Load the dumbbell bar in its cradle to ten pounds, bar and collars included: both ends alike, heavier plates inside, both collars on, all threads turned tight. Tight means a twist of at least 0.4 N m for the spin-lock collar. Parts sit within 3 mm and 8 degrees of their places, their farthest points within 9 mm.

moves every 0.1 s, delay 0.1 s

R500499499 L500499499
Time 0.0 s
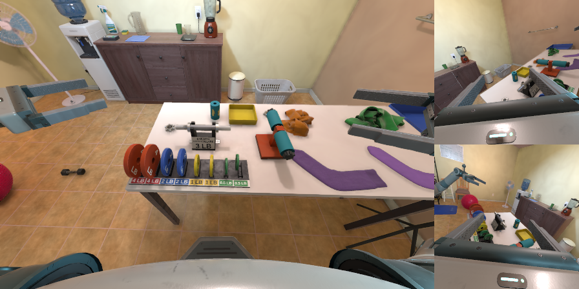C550 R580551323417517553552491585128e644616250 L412555348567516573573506432128e347603241

B496502499
B487508498
B474517496
B463524494
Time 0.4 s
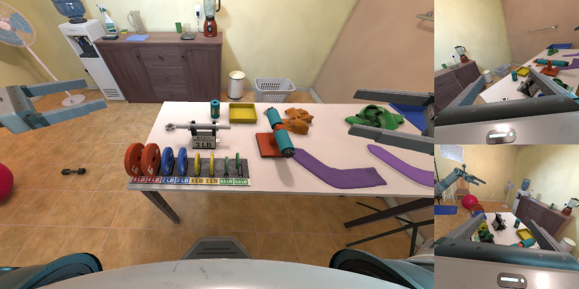C550 R580552322417517553552491585128e643616248 L412555348567517573573506432128e345602239

B455528493
B452530492
B453530492
B459526493
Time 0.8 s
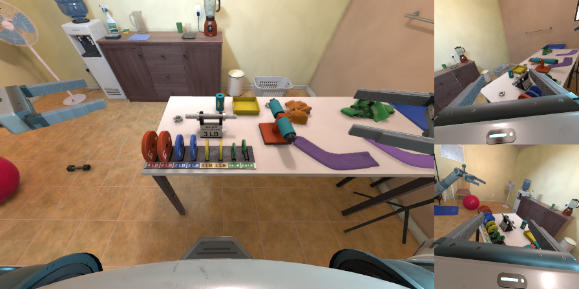C550 R580551323417517553552490585128e645616251 L412555348567516573573506432128e347603242

B467521495
B479513496
B491505498
hold
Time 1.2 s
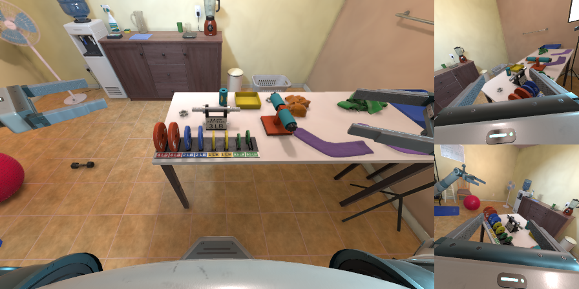C550 R581551323417517553552490585128e646616252 L412555349567516573573506432128e348602243

hold
hold
hold
hold
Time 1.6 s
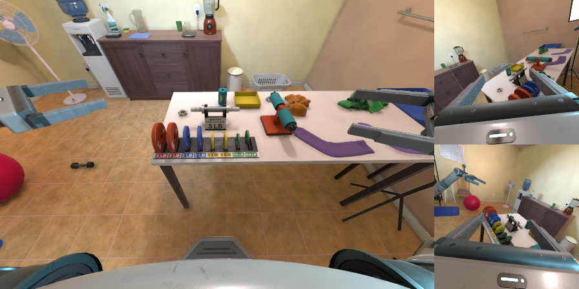C550 R580551323417517553552491585128e644616250 L412555348567516573573506432128e347602241

hold
hold
hold
hold
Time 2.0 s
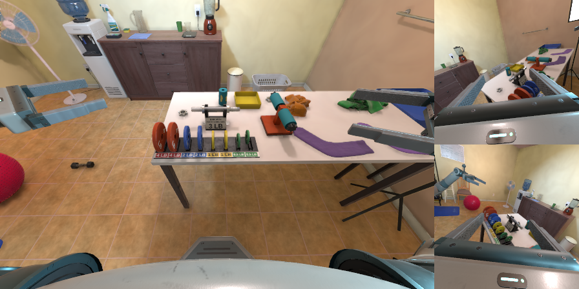C550 R580551323417517553552491585128e644616250 L412555348567516573573506432128e347602241

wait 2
Re494506511
Re487511523
Re481514532
Re479514537
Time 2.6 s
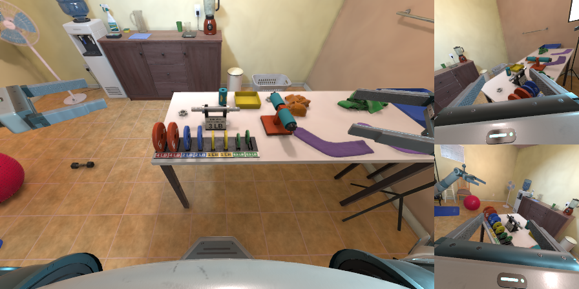C550 R580551323417517553552491585128e641618256 L412555348567516573573506432128e347602241

Re478513539
Re477511540
Re476509540
R500499499500500500460e476506540
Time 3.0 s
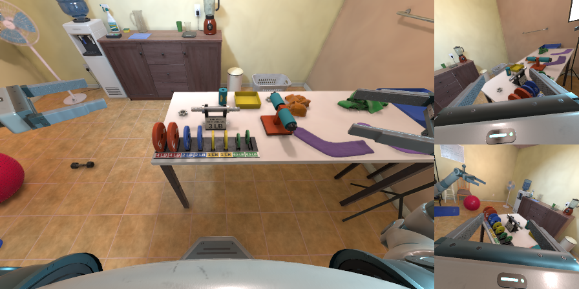C550 R580551323417517553552491585128e636622265 L412555348567516573573506432128e347602241

R500493500500500500460e485498535
R499483501499501500460e500486527
R494473509498503499460
R487466520495506498460
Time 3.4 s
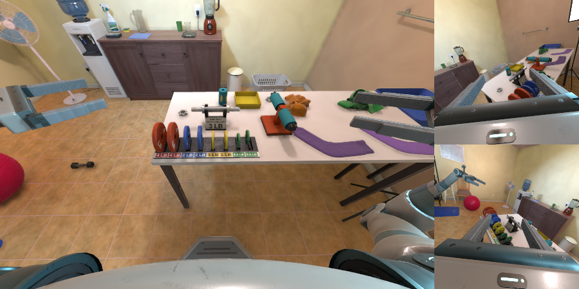C550 R580549323417517553553491585069e632619278 L412555348567516573573506432128e347602241

R479463532493509496482
R474461540491512496500
R471464543490514496500e533426525
R471467543490515496500e525424528
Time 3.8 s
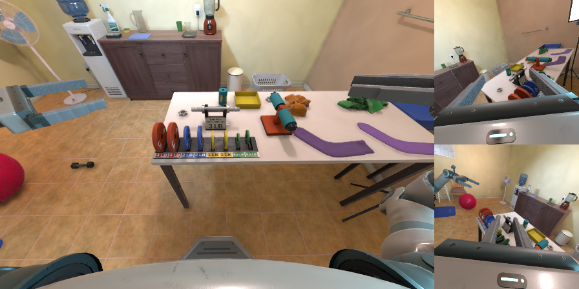C550 R575539332422524558559495581036e640605283 L412555348567516573573506432128e347602241

R470472540490515496500e515427532
R469478537490515496500e504431537
R466485533490515496500e495434539
R461494529489517495500e484438546
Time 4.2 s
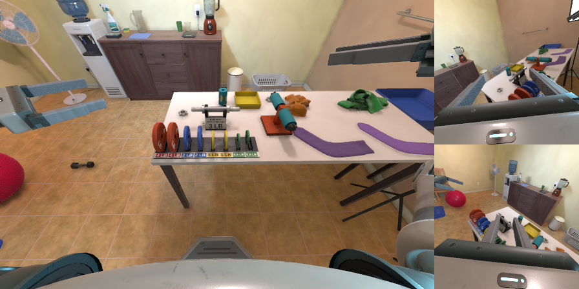C550 R565530345433535566570501571036e647581293 L412555348566516573573506432128e347602241

R456504525488518495500
R451516519488518495500
R448527513488517495500e463456547
R448536508489516495500e466457538 Le500501501
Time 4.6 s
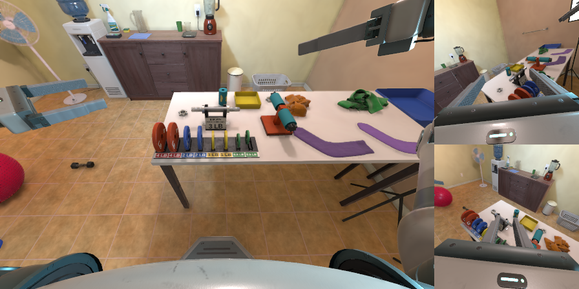C550 R552530354449548571583505556036e640563309 L412555348566516573573506432128e347602241

R450541505490514495500e468459532
R451545502491513496500e467462529
R451548501491511496500e461468530
R452551500491511496500e459468529
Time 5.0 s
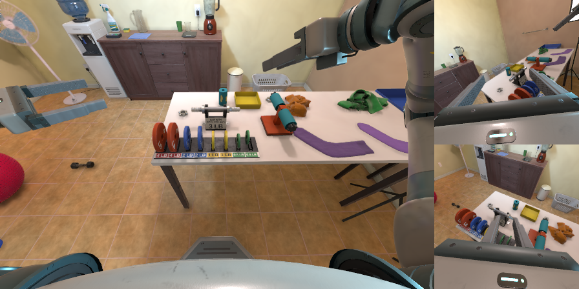C550 R535543357464559572591506541036e629550321 L412555348567516573573506432128e347603241

R452552500491510496500e454471529
R453553500492510497500e449472527
R454553499492510497500e446478527
R454554498493509497500e442480525
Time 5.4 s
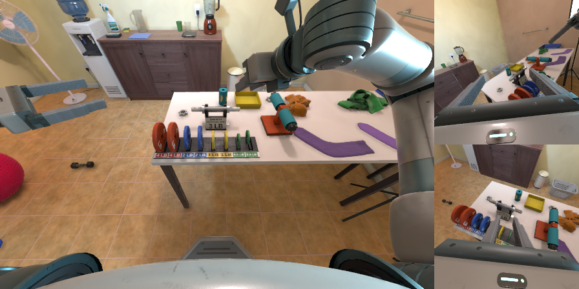C550 R517561358477568569596505527036e610537332 L412555348567516573573506432128e347603241

R455554498493509497500e439491525
R455553499493509497500e438491522
R456554499493509497500e437503521
R457553500494508497500e438513518
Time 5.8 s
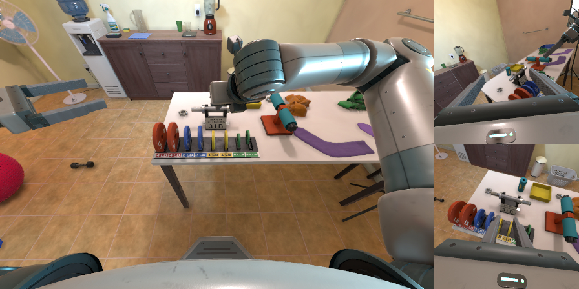C550 R504577358485574566598504518036e595535338 L412555348567516573573506432128e347603241

R459553500494508498500e440524515
R461553501494508498500
R464552502494507498500
R468551504495506498500
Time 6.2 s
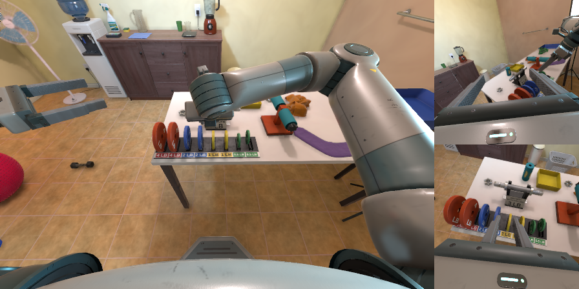C550 R489596359495579561600501507036e571542344 L412555348567516573573506432128e347602241

R474549506496505499500
R483546509
R491541511
R497533511
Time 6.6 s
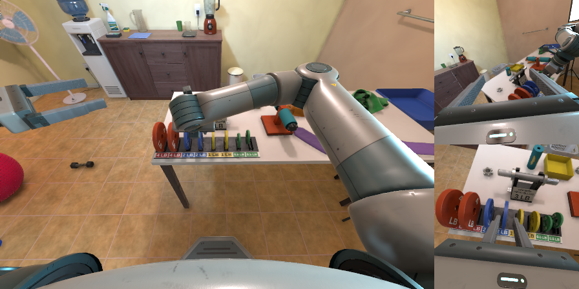C550 R482610361499582558600500502036e564550345 L412555348567516573573506432128e347602241

R500525510
R501515506e499507499
hold
hold
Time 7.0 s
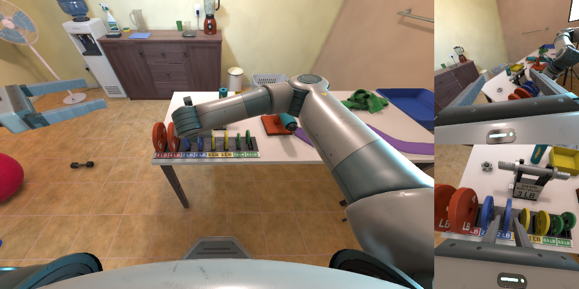C550 R480620364499582557600500501036e563557345 L412555348567516573573506432128e347602241

hold
hold
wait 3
R502498498
hold
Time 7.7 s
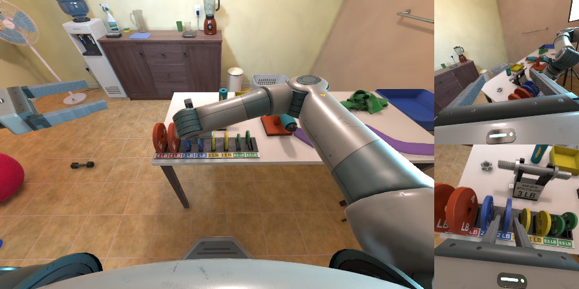C550 R480621364499582557600500501036e563557345 L412556348567516573573506432128e348603241

hold
R501498499
hold
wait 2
R501500500
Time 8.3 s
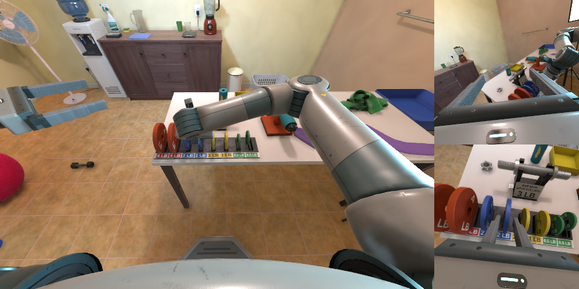C550 R481621364499582557600500501036e563557345 L412556348567516573573506432128e348603241

R501501501500500500464
hold
hold
hold
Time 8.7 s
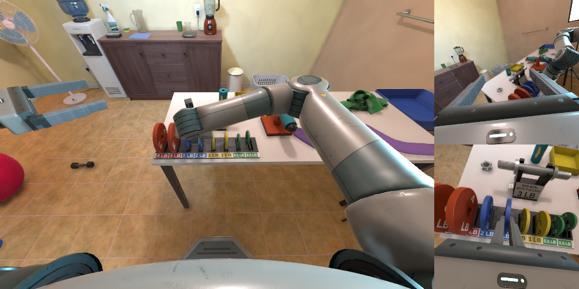C550 R481621365499582557600500501012e564557345 L412556348567516573573506432128e348603241

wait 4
R501499500
R501492500
R501482500
R501470500
R501460499
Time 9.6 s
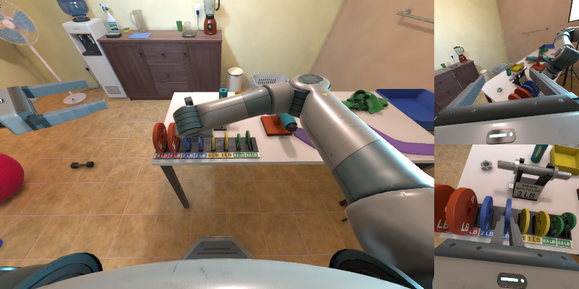C550 R481618364499583556600500501012e564555344 L412556348567516573573506432128e348603240

R501458497
R501464497
R500475498
hold
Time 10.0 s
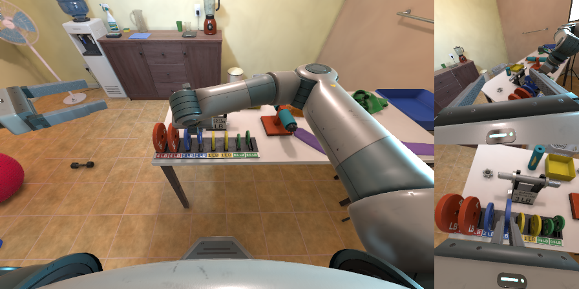C550 R481608364499583556600500501012e564549345 L412556348567516573573506432128e348603240

hold
R501495499
hold
R501496499502500500500
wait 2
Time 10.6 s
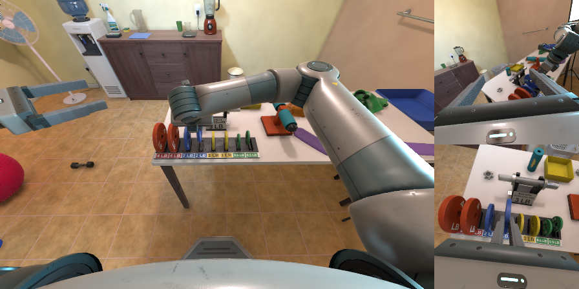C550 R481607364499582557600500501012e564548345 L412556348567516573573506432128e348603240

R497488503502500500500
R493478510
R486467519
R480462528
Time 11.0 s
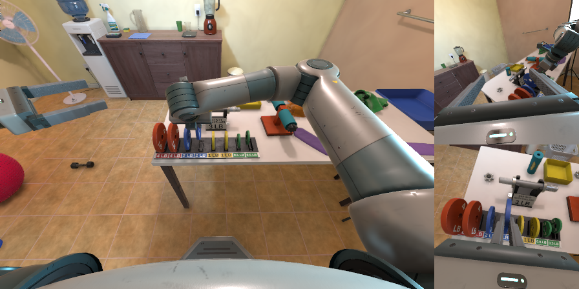C550 R479604366500582557600500501012e563547345 L412556348567516573573506432128e348603240

R474463536503500500500
R470468543
R468480548
R468491551503499501500
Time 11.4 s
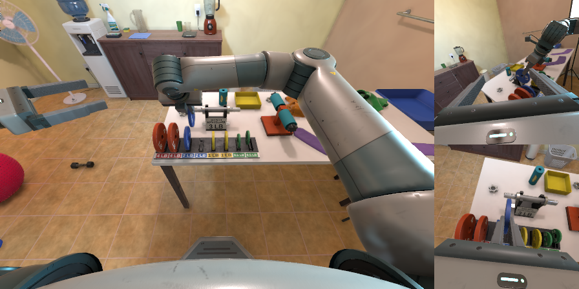C550 R471594378500582557600499501012e557541344 L412556348567516573573506432128e348603240

R473507550
R479521548
R486534544503500500500
R492541540
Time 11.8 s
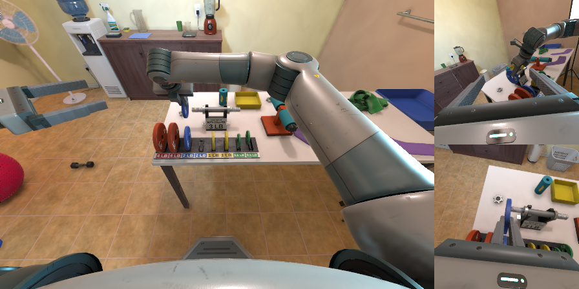C550 R462597395499581558600500502012e548542344 L413556348567516573573506432128e348603240

R498540532
R503533525
R507521515
R510510507
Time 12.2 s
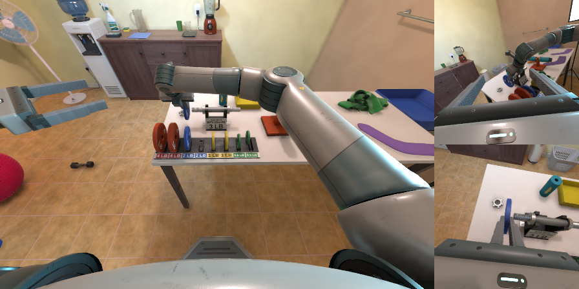C550 R461610405499581559600500502012e544551343 L413556348567516573573506432128e348603240

R509502501
R506498499
hold
hold
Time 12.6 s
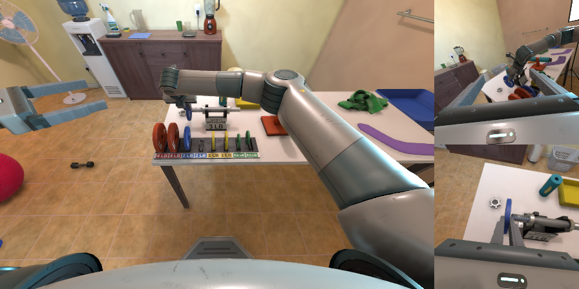C550 R463612407499581559600500502012e545553343 L413556348567516573573506432128e348603240

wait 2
R503494498
R505492497502500501500e504494501
R508492497
R512493498
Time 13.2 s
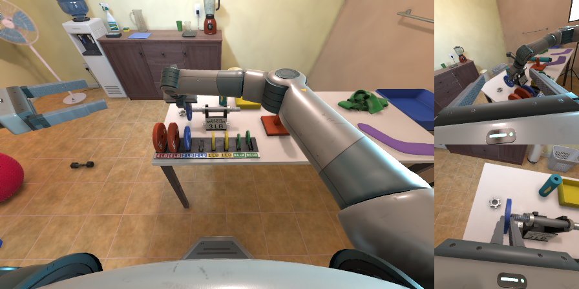C550 R463612407499581559600500502012e546552343 L413556348567516573573506432128e348603240

R513494498
R511496498
R508496499
hold
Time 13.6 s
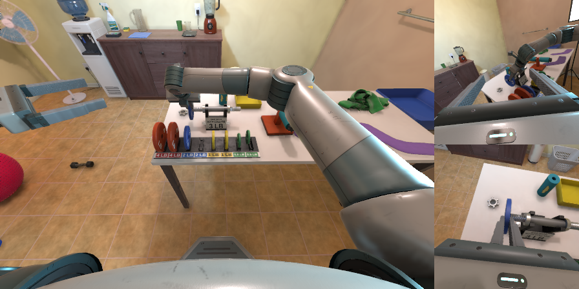C550 R466611406498581559600501502012e550550344 L413555348567516573573506432128e348602240

hold
hold
R513495499
R523495499
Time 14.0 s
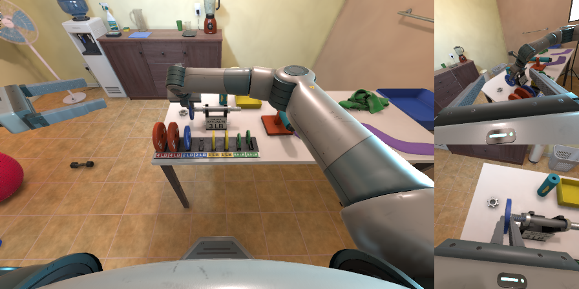C550 R467611406497581559600501503012e551551344 L413555348567516573573506432128e348602240

R531495499
R533494499
R526494498
R521495499
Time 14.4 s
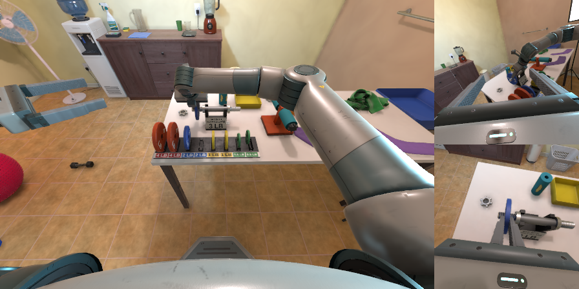C550 R476611407498581559600501502012e559551344 L413555347567516573573506432128e347602240

R513495499
R508495499
hold
hold
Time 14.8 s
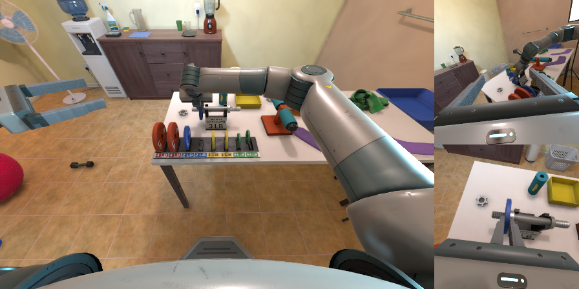C550 R479611407499581559600500502012e562551344 L412555348567516573573506432128e347602240

hold
R501496498501500500510
R501496498501500500507
R501496498
R502502498500500500500
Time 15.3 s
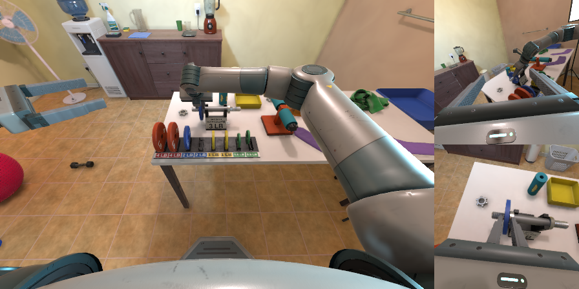C550 R479610407499581559600500502019e562550345 L412555348567516573573506432128e347602241

hold
hold
R501499498
R501491493
